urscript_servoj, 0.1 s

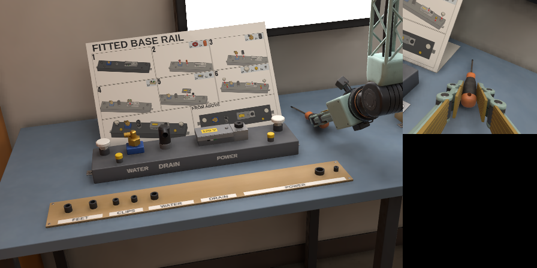R joints 91 56 127 -7 -62 168, 58 -870 43, 10 -85 -52, -96 -22 17, 31. Torso joints 152. Base. Camera 604 395 677, -12 -89 -45, -98 17 -6
servoj([1.5813, 0.9699, 2.2215, -0.1256, -1.0747, 2.9324])
rq_move(210)
set_torso([0.152])
set_base([0.000, 0.000, 0.0000])

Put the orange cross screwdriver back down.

servoj([1.5813, 0.9827, 2.2170, -0.1246, -1.0812, 2.9310])
rq_move(224)
set_base([0.000, 0.000, -0.0003])
